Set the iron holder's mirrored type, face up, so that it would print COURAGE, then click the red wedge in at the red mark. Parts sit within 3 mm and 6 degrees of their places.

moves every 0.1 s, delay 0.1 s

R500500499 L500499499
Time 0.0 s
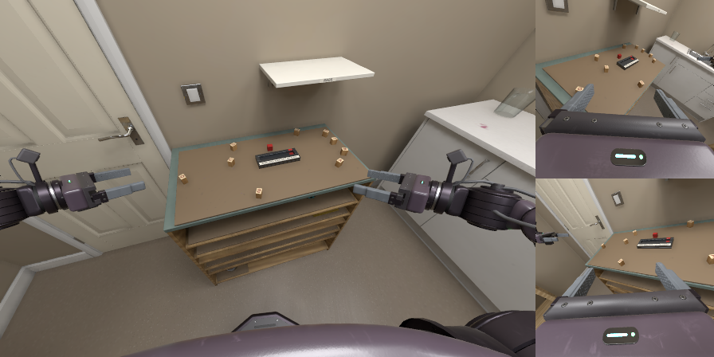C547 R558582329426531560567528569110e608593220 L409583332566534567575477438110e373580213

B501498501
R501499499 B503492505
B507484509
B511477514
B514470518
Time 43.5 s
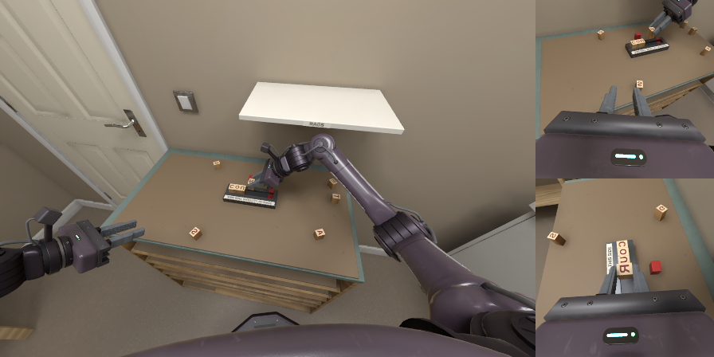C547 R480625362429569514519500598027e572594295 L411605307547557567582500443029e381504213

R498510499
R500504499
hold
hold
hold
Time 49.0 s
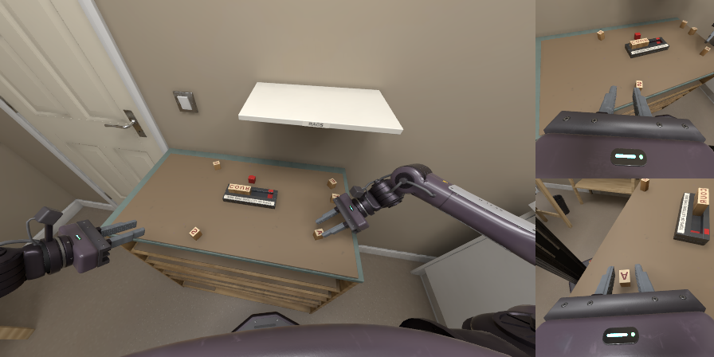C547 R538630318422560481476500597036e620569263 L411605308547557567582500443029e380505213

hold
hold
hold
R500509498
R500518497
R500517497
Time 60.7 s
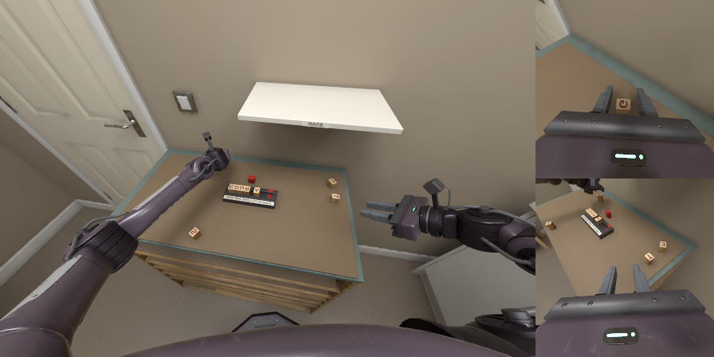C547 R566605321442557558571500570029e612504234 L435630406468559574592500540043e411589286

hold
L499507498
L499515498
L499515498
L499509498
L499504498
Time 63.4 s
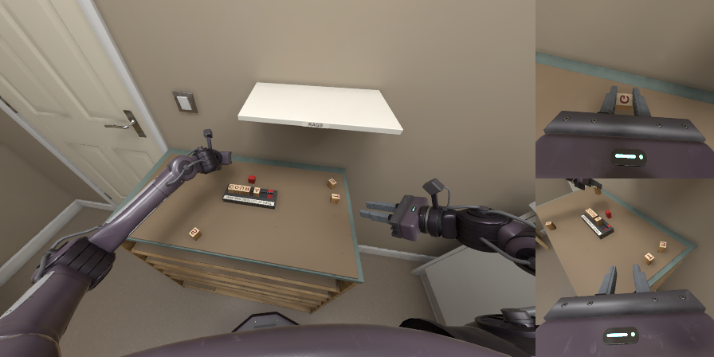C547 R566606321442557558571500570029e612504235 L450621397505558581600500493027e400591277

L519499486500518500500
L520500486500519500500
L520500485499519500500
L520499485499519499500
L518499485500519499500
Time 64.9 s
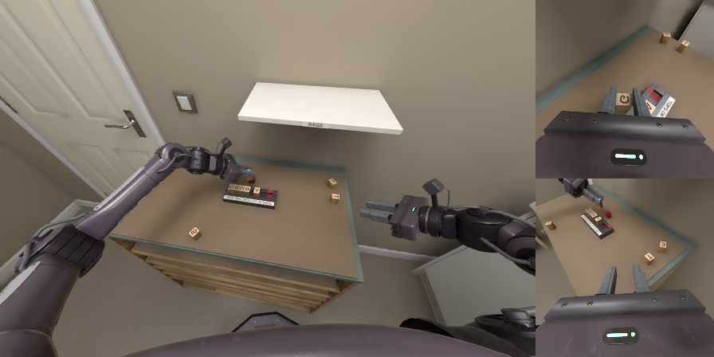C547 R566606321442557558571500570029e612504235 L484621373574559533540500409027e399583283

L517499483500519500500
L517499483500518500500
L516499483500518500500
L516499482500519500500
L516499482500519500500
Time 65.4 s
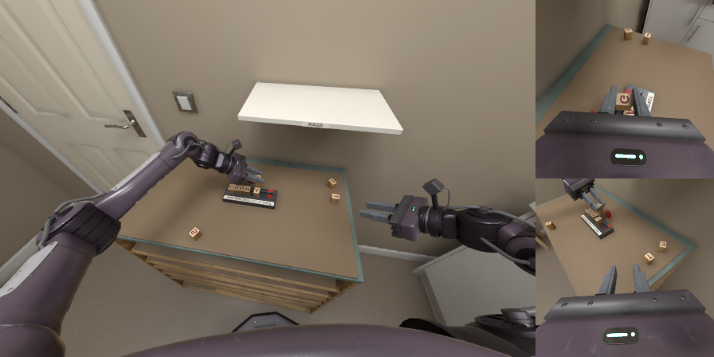C547 R566606321442557558571500570029e612504235 L493621364581559504505500400027e408576292

L515499483500517500500e523479519
L510505487500514500500e521479516
L501515492500509500500e517486511
L496518496500504500500e511494507
L495514498e506499503
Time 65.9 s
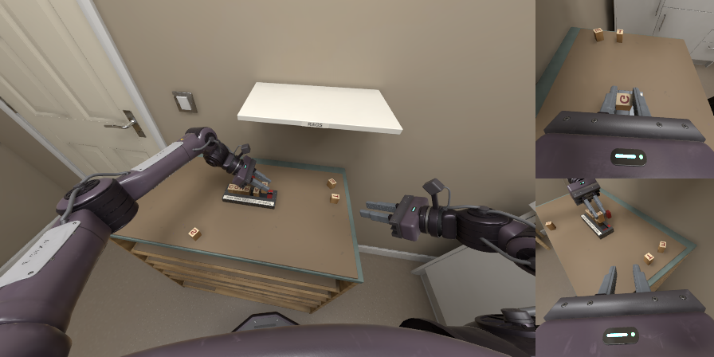C547 R566606321442557558571500570029e611504234 L497626358580559486483500402027e416568298

L497508498e504500502
hold
hold
hold
hold
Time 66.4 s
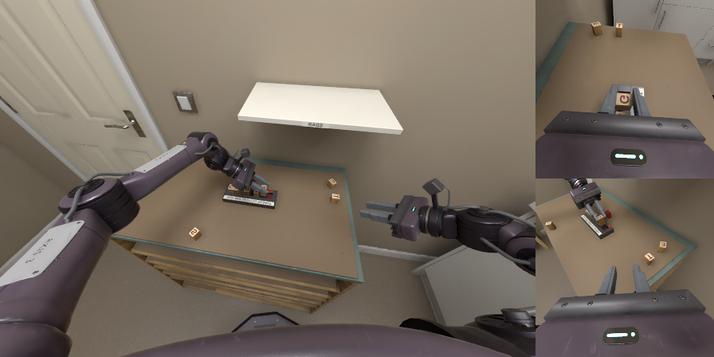C547 R566606321442557558571500570029e612504234 L497629358580559486483500402027e416568298

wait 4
L497501498500501500500
L496504498
L497506499e504497502
L498507498e503498502
L498506499e503498503
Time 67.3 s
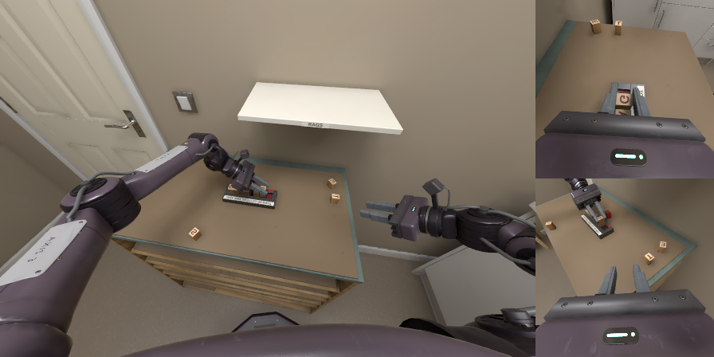C547 R566606321442557558571500570029e612504234 L496631358579559485481500402027e417567298

L497506499
L494502499
L491500499
L489500500e499495502
L489501500e499494502
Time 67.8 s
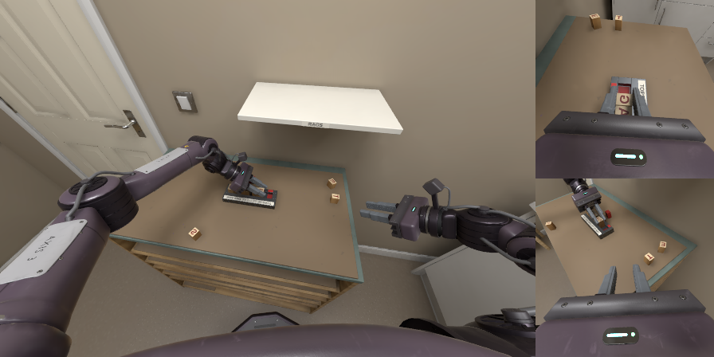C547 R566606321442557558571500570029e611504234 L493633359580559485482500402027e416566298

L493500500
hold
hold
hold
L498499498500500500510
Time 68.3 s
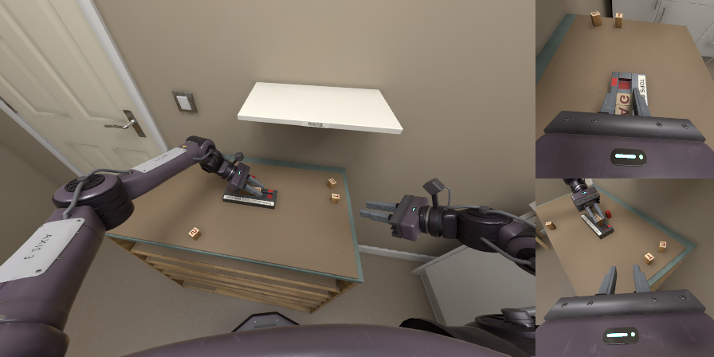C547 R566605321442557558571500570029e611504234 L491633359580559485482500402027e415565298

L498499498500500500509
hold
hold
R499500499500500500514 L500497498
R499501504500505500500 L499484497e493491499
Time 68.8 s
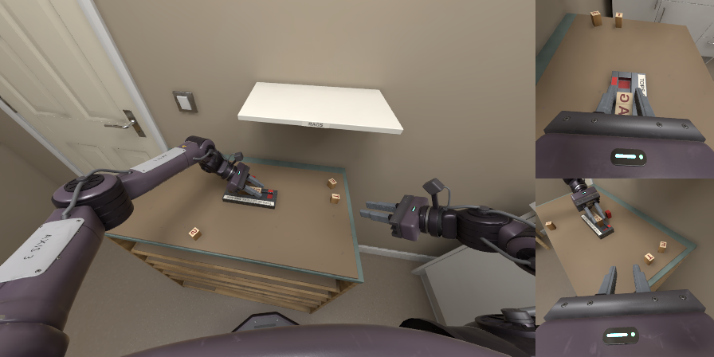C547 R566606321442557558571500570029e612504235 L491633359580559485482500402036e415565298

R499503511500511500500 L494471495500498500500e479487495
R498503515500514500500 L481473486500493500500e458497480
R498504516500516499500 L468480477500487500500e441507463
R497505517500518499500 L460485472500484499500e439510452
R498505518501518500500 L458487471501483499500e447510448
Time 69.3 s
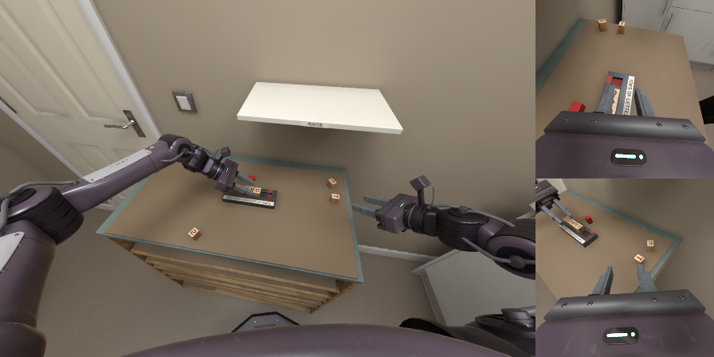C547 R565608330460558571587500548043e616510237 L479621351581559500500500400036e389565283

R500505518501518500500 L459489471500483499500e456508445
R501506518500519499500 L459489471500483499500
R500507518499518500500 L458490472500483500500
R500506518500518500500 L458490472500483500500
R501505518500519499500 L457490471500483499500
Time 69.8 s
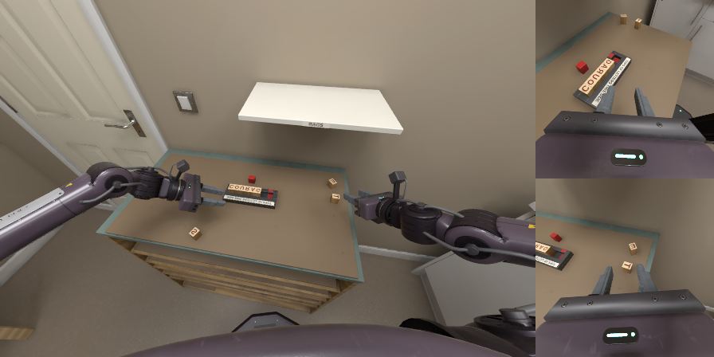C547 R565612341487557581599500516043e623527244 L455615336576559527533500406036e368562250

R501505517500519499500 L457489471500483499500
R501505516501518500500 L457490471500483500500
R501506516500518500500 L456490471500483500500
R501506517500518500500 L456490471500483499500
R500506517500518499500 L456490472500483499500e513460448
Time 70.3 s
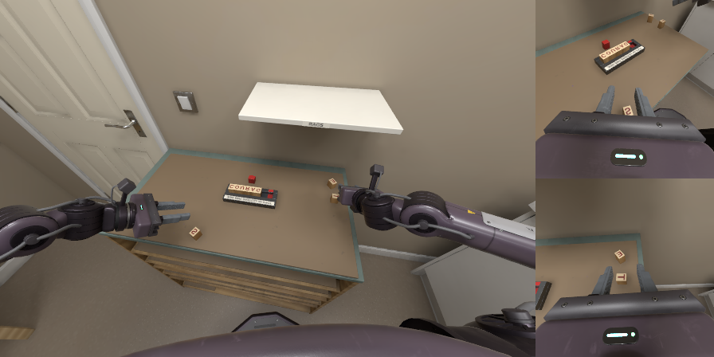C547 R566615352516557580598500480043e624561254 L431610321564558551563500422036e366540217

R499506516500518499500 L457490473501483500500e519466452
R499505515500518500500 L460490474501484500500e522471457
R500507514500519500500 L468492478500487500500
R500507514500519500500 L478495484500491500500
R499506515500518500500 L488498492
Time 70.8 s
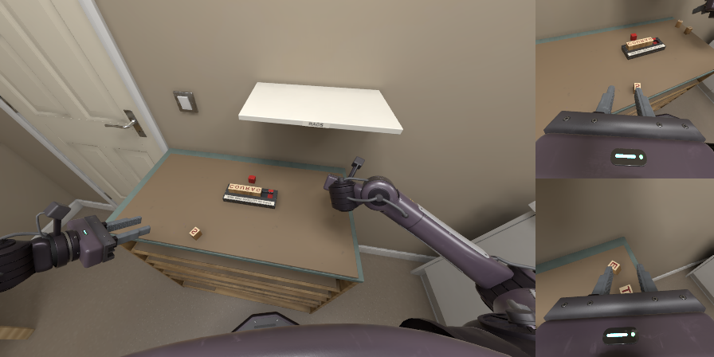C547 R566619361543557570585500447043e606593266 L411605309548557567581500442036e376526196

R499506515500518500500 L497499498500499500500
R499505515500518499500
R499505514500518499500
R499505513500518500500
R499506513501517500500
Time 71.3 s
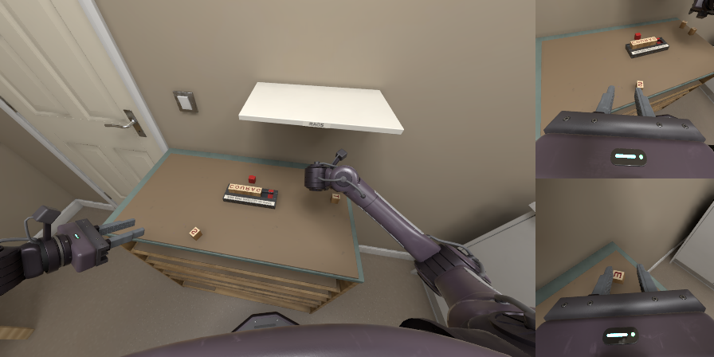C547 R565622369565557550561499421043e589599279 L410605308547557567582500443036e377525195

R499507511501515500500
R499508509500513500500
R500512506500509500500
R501514503
R502509500501501501500
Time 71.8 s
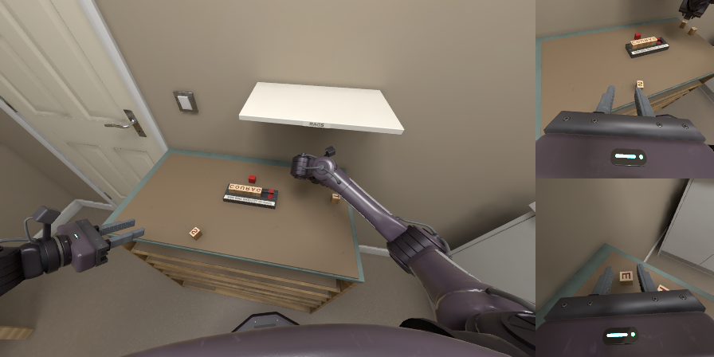C547 R565628374574557535544499410043e581598287 L410605308547557567582500442036e378525194

hold
R501501498
hold
hold
hold
R502499499
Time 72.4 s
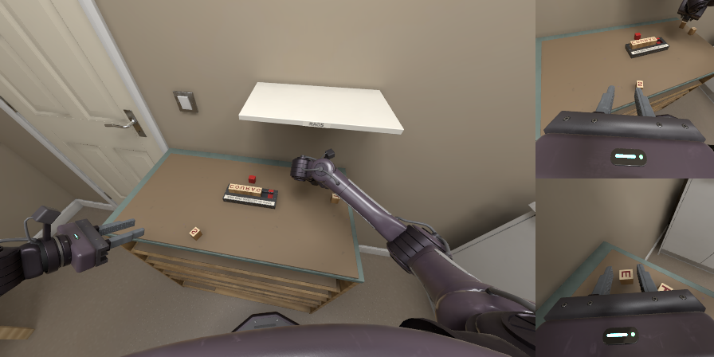C547 R565630374574557536543500410043e581598287 L410605308547557567582500442036e377525194

L502499499
R502499499
L502499499
hold
hold
R502509499
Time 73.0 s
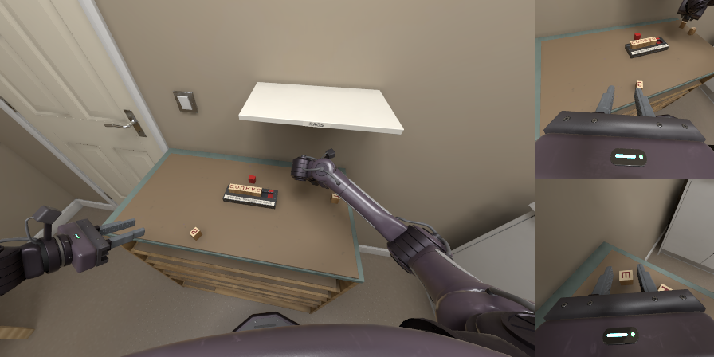C547 R565629374574557536543500410043e581598287 L411605308547557567582500442036e377525195

R503518499500501500500
R503517499
R502512499
R501506499
hold
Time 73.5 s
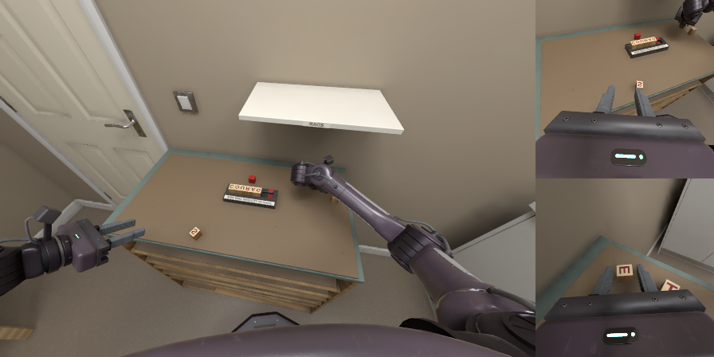C547 R566637374574557535542500409043e581597288 L411605308547557567582500442036e377525194

hold
R501500499500500500480
R501500499
hold
hold
hold
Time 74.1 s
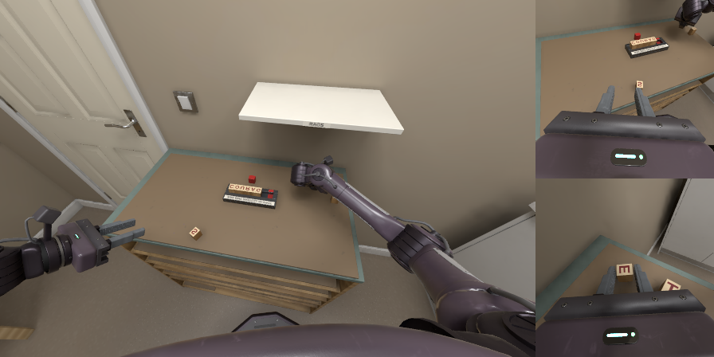C547 R566637374575557535542500409027e581597288 L411605308547557567582500442036e377525195

hold
R501497499
R501484499500500501495
R500470499
R496465499500495500500
R491468499500489499500
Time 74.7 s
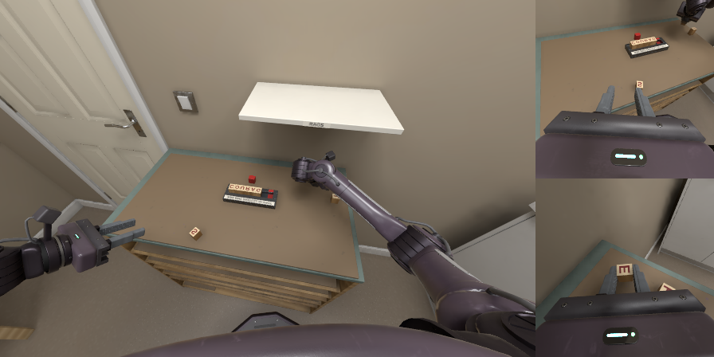C547 R565628374573558536544500410027e582598287 L411605308547557567582500442036e377525194

R488481499500486499500
R486494499500483500500
R485499498500482500500
R485500498500482500500
R484500498500482501500
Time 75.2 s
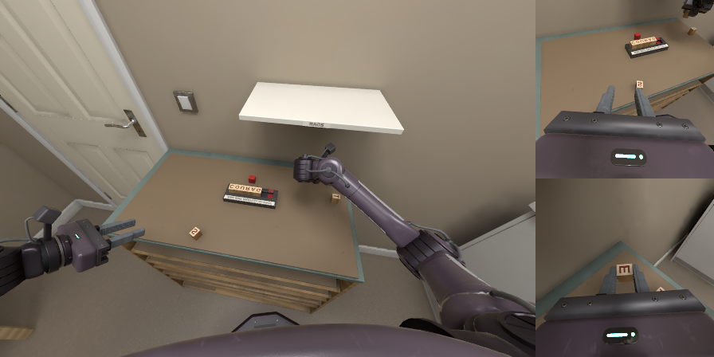C547 R557621374560557556569499427027e588597283 L411605308547557567582500442036e377525195

R483500498500482501500
R483500498500482500500
R483499499500482500500
R483499498500482501500
R483499497500482501500
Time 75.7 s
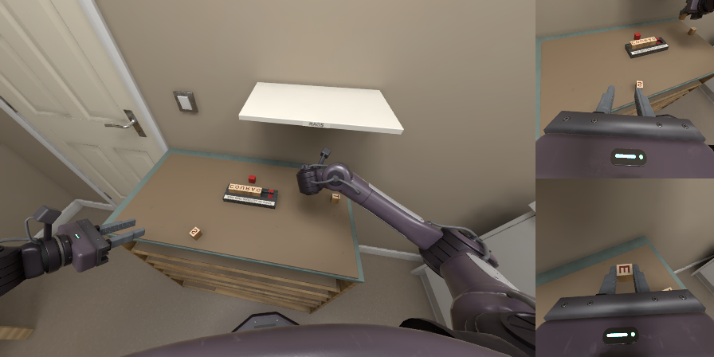C547 R547621374537557574590500456027e598588283 L411605308547557567582500442036e377525195

R483499497499481500500
R483499496499481500500
R483500496500482501500
R483500496500482501500
R483499496500482500500
